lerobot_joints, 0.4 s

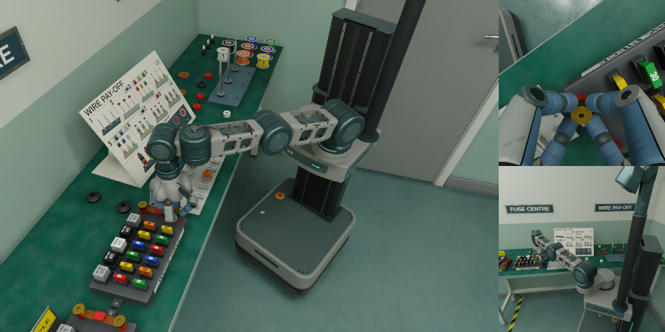R joints -51 72 70 19 33 91 -2, 650 -95 65, 0 0 -100, 62 -79 0, 20, tips 0 -20 156, 19 0 156, 0 19 156, -19 0 157. Torso joints 522. Base. Camera 1018 439 869, -57 -43 -70, -64 77 5
{"j1.pos": -51.0, "j2.pos": 71.6, "j3.pos": 70.3, "j4.pos": 19.2, "j5.pos": 33.1, "j6.pos": 90.5, "j7.pos": -1.8, "grip.pos": 12, "thumb_x.pos": 0.0, "thumb_y.pos": -19.6, "thumb_z.pos": 155.7, "index_x.pos": 19.1, "index_y.pos": 0.0, "index_z.pos": 155.9, "middle_x.pos": 0.0, "middle_y.pos": 18.9, "middle_z.pos": 156.2, "ring_x.pos": -19.3, "ring_y.pos": 0.0, "ring_z.pos": 156.7, "t1.pos": 522.2, "forward.pos": 0.0, "left.pos": 0.0, "turn_left.pos": 0.0}

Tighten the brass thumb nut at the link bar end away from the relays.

{"j1.pos": -53.0, "j2.pos": 75.1, "j3.pos": 69.9, "j4.pos": 19.9, "j5.pos": 20.8, "j6.pos": 90.3, "j7.pos": 63.7, "grip.pos": 3, "thumb_x.pos": 0.0, "thumb_y.pos": -7.1, "thumb_z.pos": 149.4, "index_x.pos": -2.1, "index_y.pos": 0.0, "index_z.pos": 144.1, "middle_x.pos": 0.0, "middle_y.pos": -2.9, "middle_z.pos": 143.9, "ring_x.pos": 3.3, "ring_y.pos": 0.0, "ring_z.pos": 144.1, "t1.pos": 522.5, "forward.pos": 0.1, "left.pos": 0.0, "turn_left.pos": 0.0}
